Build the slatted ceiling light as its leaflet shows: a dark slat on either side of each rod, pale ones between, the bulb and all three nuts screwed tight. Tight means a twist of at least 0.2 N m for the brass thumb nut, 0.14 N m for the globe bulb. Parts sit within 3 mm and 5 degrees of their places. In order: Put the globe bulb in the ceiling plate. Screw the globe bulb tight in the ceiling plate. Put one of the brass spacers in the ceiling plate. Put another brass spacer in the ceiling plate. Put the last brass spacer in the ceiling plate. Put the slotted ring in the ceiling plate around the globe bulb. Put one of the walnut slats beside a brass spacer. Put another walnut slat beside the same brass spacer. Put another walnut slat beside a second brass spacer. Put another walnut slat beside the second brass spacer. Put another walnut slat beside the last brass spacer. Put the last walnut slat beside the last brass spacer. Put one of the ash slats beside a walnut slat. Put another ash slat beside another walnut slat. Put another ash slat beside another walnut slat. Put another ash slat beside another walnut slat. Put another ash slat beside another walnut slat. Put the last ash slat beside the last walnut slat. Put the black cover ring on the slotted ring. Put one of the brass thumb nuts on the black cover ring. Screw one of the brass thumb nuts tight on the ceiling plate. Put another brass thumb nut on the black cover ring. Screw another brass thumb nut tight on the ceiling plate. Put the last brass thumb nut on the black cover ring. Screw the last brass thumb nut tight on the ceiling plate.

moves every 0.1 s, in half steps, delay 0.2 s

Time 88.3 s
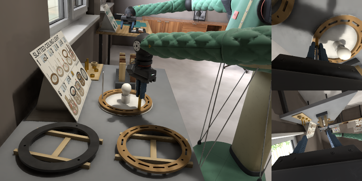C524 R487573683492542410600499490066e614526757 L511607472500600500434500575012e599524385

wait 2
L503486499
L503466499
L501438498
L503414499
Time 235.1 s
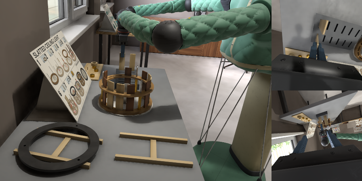C524 R487573683492542410600499490066e615527757 L486596583500600500506500400004e533540466

L497404461500488500500
L494420434500480500500
L490432411500474500500
L488444398500470500500
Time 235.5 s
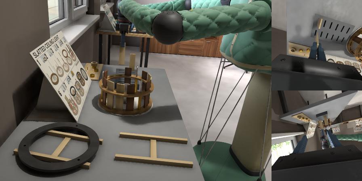C524 R487574683492542410600499490066e615527757 L486580580500600500510500400004e532531462

L488452393500468500500e529482432
L489456396500468500500e530478434
L489456396500470500500
L489456396500470500500
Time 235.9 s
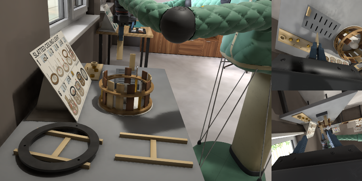C524 R487573683492542410600499490066e615527757 L483568560500600500530500405004e538526447

L489456396498470499500
L489458396498468499500
L490464394500468500500e536486447
L490474394500468500500e538490448
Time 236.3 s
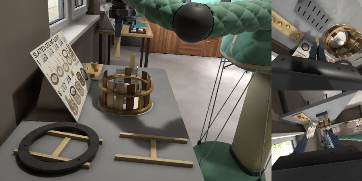C524 R487573683491542410600499490066e615527757 L480559538500600500550500414004e546522432

L491498407500472500500e532498459
L492526429500480500500
L496556454500488500500
L498574476500492500500
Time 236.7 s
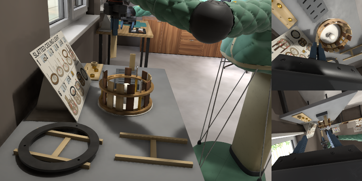C524 R487573683491542410600499490066e615527757 L478555518500600500568500427004e555520419

L502572490
L501548496
L503524499
hold
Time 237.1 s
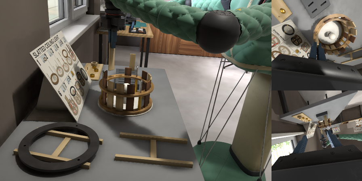C524 R487573683492542410600499490066e615527757 L476568511500600500573500432004e559526416

hold
L503498499
L503500499
L502506501
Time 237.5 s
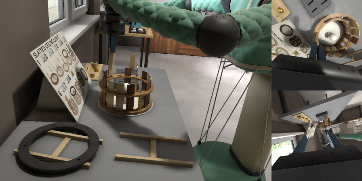C524 R487573683492542410600499490066e615527757 L477572511500600500573500432004e559528416

L502512501
L502514501
L503512499
L503508499
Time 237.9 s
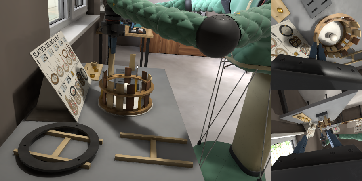C524 R487573683492542410600499490066e615527757 L477573512500600500573500432004e559529416

L503508499
hold
hold
hold
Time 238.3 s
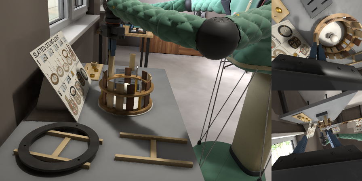C524 R487573683492542410600499490066e615527757 L477576512500600500573500432004e559530416

L503518499e492504510
L503540499
L503562497
L501574496
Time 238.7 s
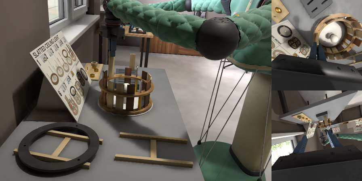C524 R487573683492542410600499490066e615527757 L477578512500600500573500432004e559530416

L501564498
L503548499
L503530499
L504526499
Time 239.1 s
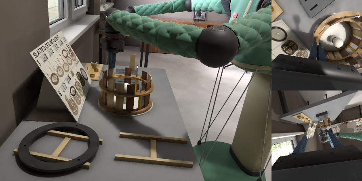C524 R487573683492542410600499490066e615527757 L476592512500600500573500432004e560536417

L503512499
hold
hold
L501498498500500500516
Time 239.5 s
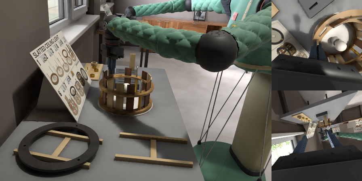C524 R487573683492542410600499490066e615527757 L477597512500600500573500432004e561539417

hold
hold
hold
L503494499
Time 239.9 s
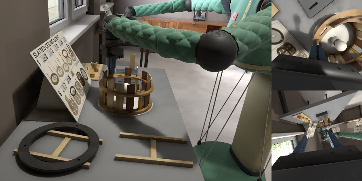C524 R487573683492542410600499490066e615527757 L477597512500600500573500432014e561539417

L503476499
L503454499e489478507
L504426506500502500500
L511412517500506500503
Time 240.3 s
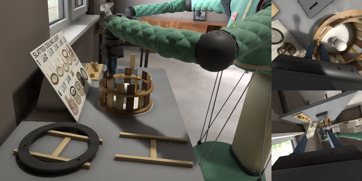C524 R487573683492542410600499490066e615527757 L477596512500600500573500432020e561539417

L517414542500514500500
L526430569500522500500
L530450592500528500500e453482553
L536472600500530500500e450490563
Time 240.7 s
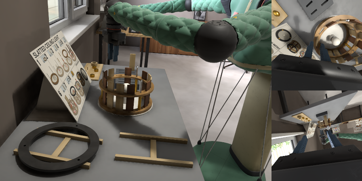C524 R487573683492542410600499490066e615527757 L478580516500600500570500428023e558532418

L537484603500530500500e450496567
L539490604500532500503
L538490605500532500500
L540492606501532498500
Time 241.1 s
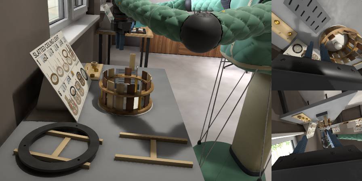C524 R487574683492542410600499490066e615527757 L485573537500600500553500415023e549528428

L540492606501532498500
L538496605502532501500e456502584
L537504603502532501500e460506586
L537516597502530501500e465512585
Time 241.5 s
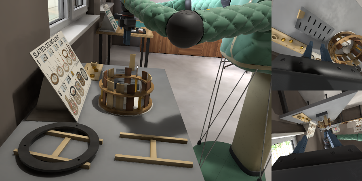C524 R487573683492542410600499490066e615527757 L492572559500600499532499405026e540529443

L531540584500526500500
L522556561500518500500
L514558533502510501500
L508546514502506501500
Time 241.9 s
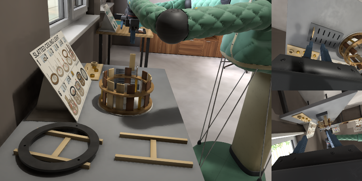C524 R487573683492542410600499490066e615527757 L499576580500600499511499401026e534531458

L504524499
hold
hold
hold
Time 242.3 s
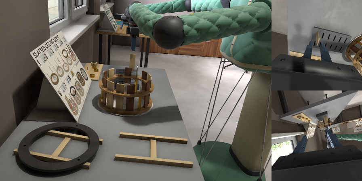C524 R487573683492542410600499490066e615527757 L501586584500600500506500400026e533536462

L501510498
L501524496
L504536495
L503538497
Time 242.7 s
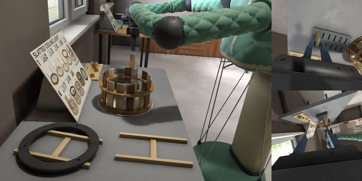C524 R487573683492542410600499490066e615527757 L501587584500600500506500400026e533537462

L503536499e500520513
L503526499e498512510
L503512499
hold
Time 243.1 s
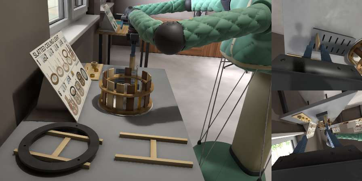C524 R487573683492542410600499490066e615527757 L501595584500600500506500400026e534541462

hold
L503496497500500500474
hold
L501496498
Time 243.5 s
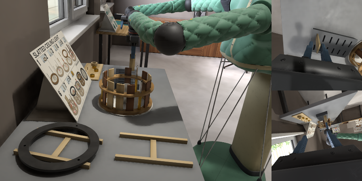C524 R487573683492542410600499490066e615527757 L501597584500600500506500400026e534542462

hold
hold
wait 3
L503478499
L503456499
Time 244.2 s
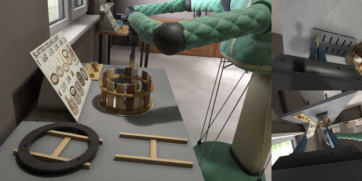C524 R487573683492542410600499490066e615527757 L501597584500600500506500400004e534541462

L502428494
L500414487500498500500
L494408464500494500500e499454478
L488416440500492500500
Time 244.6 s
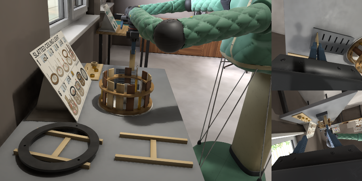C524 R487573683492542410600499490066e615527757 L501590584500600500506500400004e534538462

L483430417500488500500
L480446408500486500500
L479452401500486500500
L480454403500486500500
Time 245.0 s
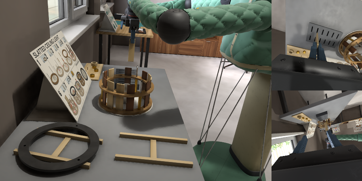C524 R487573683492542410600499490066e615527757 L499573573500600500511500401004e536529452

L480456403500486500500e529474444
L479454401500486500500
L479454399500486500500
L479458401498484499500
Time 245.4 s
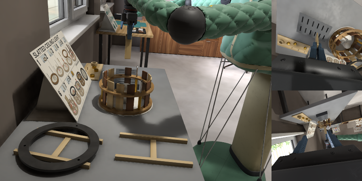C524 R487573683491542410600499490066e615527757 L494564553500600500521500402004e543524437

L478464398498484499500
L480478403500486500500
L483502417500488500500e531504462
L487528436500492500500e522512476
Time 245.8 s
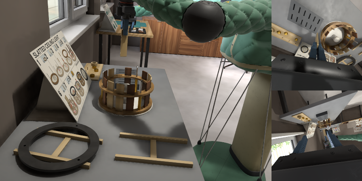C524 R487573683491542410600499490066e615527757 L489555532500600500532500405004e552520424

L493556461500494500500e513526488
L499576480e508538495
L500566494
L503546497
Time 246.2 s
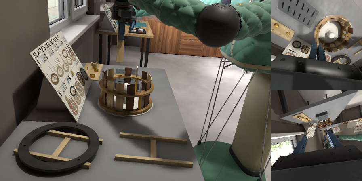C524 R487573683492542410600499490066e615527757 L486561519500600500538500408004e558522416

L503522499
hold
hold
hold
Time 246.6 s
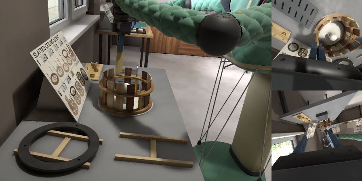C524 R487573683492542410600499490066e615527757 L485572518500600500539500408004e560527415

L504506499
L505514498
L505516498
L503510499
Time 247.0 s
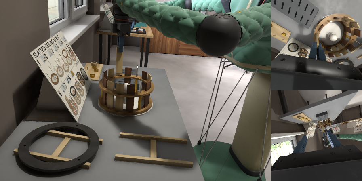C524 R487573683492542410600499490066e615527757 L486573518500600500539500408004e560528416

L503508499
L503508499
hold
hold
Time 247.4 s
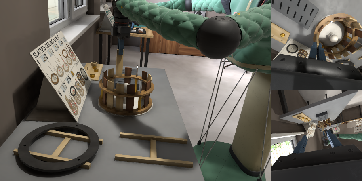C524 R487573683492542410600499490066e615527757 L486576518500600500539500408004e560529415

hold
L503518499
L503540499
L503564497
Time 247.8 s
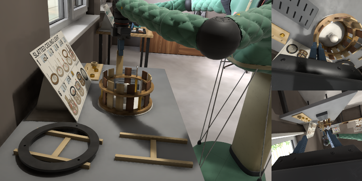C524 R487573683492542410600499490066e615527757 L486576518500600500539500408004e560530415

L501572496e496530511
L503564499
L503546499
L503530499
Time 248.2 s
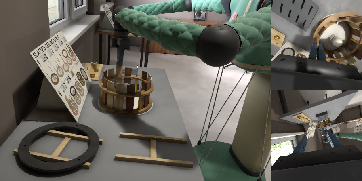C524 R487573683492542410600499490066e615527757 L486590518500600500539500408004e561535416

L503524499
L503512499
hold
L503498499
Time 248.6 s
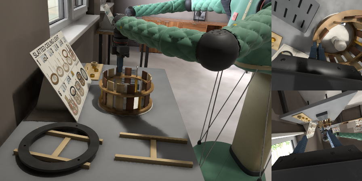C524 R487573683492542410600499490066e615527757 L486597518500600500539500408004e561538416

L503498499
L503498499500500500516
hold
hold
hold
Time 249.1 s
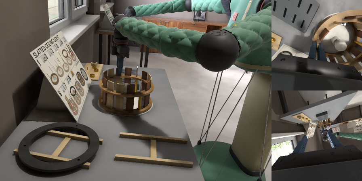C524 R487573683492542410600499490066e615527757 L486597518500600500539500408018e561539416

L503494499
L503476499
L501454496
L502430490500504500500
L501414479500510500505e495460496
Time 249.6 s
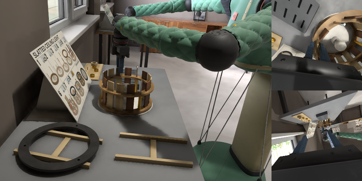C524 R487573683492542410600499490066e615527757 L486596518500600500539500408020e561538416

L496416454500526500500
L493436425500540500510
L491460401500552500500
L491480390500558500505
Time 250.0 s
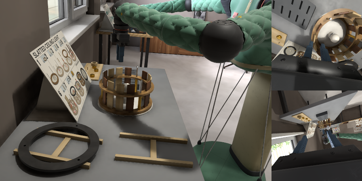C524 R487573683492542410600499490066e615527757 L485580514500600500530500405025e562530413

L490494388500562500500e542490462
L490500388500562500505e541486464
L488500387500562500500
L489502385500562500505
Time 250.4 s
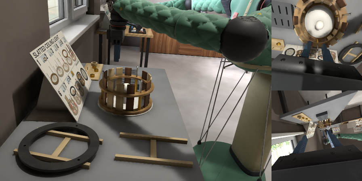C524 R487573683491542410600499490066e615527757 L483576492500600500490500400035e573527403

L490504388500562500500
L491504384500562500500
L491502386500562500500e531494479
L490502388500562500500e528492482
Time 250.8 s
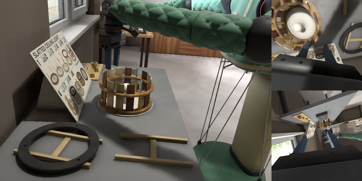C524 R487573683491542410600499490066e615527757 L480576469500600500448500414045e583525395

L489502385499564502500e524496485
L491504386499564502500e519496488
L491502384500562500500
L489502385500562500500
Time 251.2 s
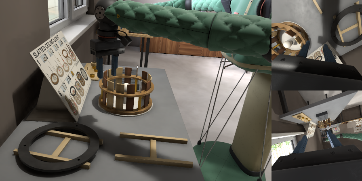C524 R487573683492542410600499490066e615527757 L478577446500600500416500446045e592523389

L489502385499562502500
L490506388499562502500
L491516386500562500500e502504501
L492530395500558500500e494506504
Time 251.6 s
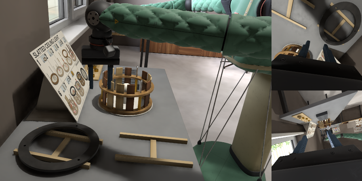C524 R487573683492542410600499490066e615527757 L475578422500600500401500487045e597523386

L494550413499548502500e489514507
L495562437499536502500e488520509
L497560463499522502500
L499546485
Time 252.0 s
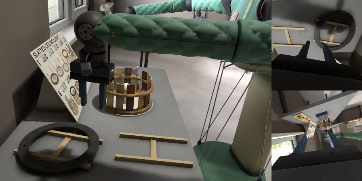C524 R487573683492542410600499490066e615527757 L473585401501600501404500528045e599524385

L503526499
hold
hold
hold
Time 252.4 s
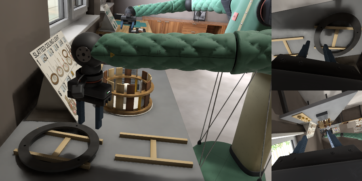C524 R487573683492542410600499490066e615527757 L472595396500600501407500537045e598527386

L501498498
hold
L503506499
L502522501
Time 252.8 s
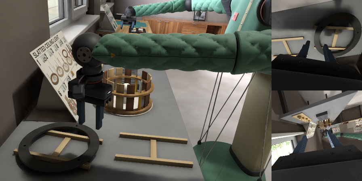C524 R487573683492542410600499490066e615527757 L472595396500600500407500537045e598527386

L500544500
L501566498
L501578498
L500580500e474530518
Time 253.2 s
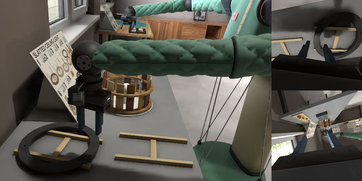C524 R487573683492542410600499490066e615527757 L472602396500600500407500537045e598529386

L500566500
L503548499
L504536499
L502528501
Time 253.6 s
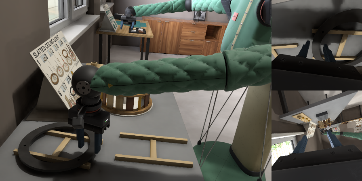C524 R487573683492542410600499490066e615527757 L471617395500600500407500537045e596534388

L502520501
hold
hold
L502496501500500500470
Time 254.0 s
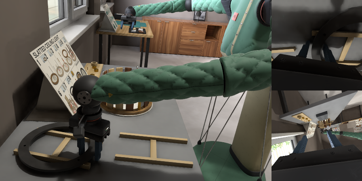C524 R487573683492542410600499490066e615527757 L472623395500600500407500537045e595537389

hold
hold
hold
hold
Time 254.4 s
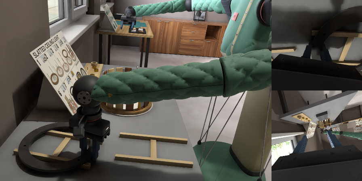C524 R487573683492542410600499490066e615527757 L472623396500600500407500537028e595537389

hold
L501478498
L503452499
L504420501
L511400504e503468492
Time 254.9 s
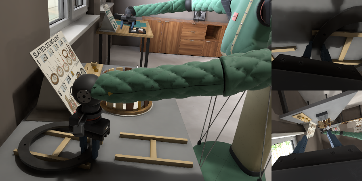C524 R487573683492542410600499490066e615527757 L472621395500600500407500537028e595536389

L527392514e518462485
L544396525500502500500e528462481
L562412535500504500500
L572428548502504501500
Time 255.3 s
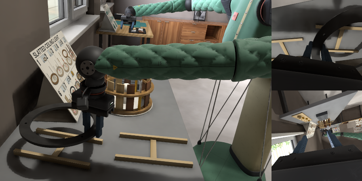C524 R487573683492542410600499490066e615527757 L475601398500600500407500537028e599529386

L579442559502504501500
L582450566503506499500
L578460571501506498500
L578464579501506498500
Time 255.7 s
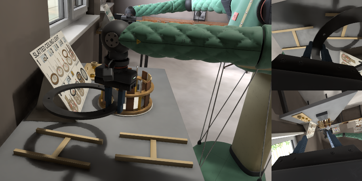C524 R487573683492542410600499490066e615527757 L490587408499600499408500540028e612523379

L570466587e520486492
L565466592502506501500
L557464595502506501500
L550464601503506499500
